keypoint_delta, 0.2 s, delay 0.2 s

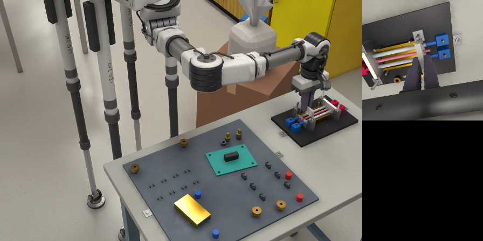R 404 957 1150, 3 100 -6, -87 0 -49, 7. Base. Camera 1038, 0 66 75, 100 0 0

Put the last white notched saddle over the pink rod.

R499504500496501496508501503 B500500500
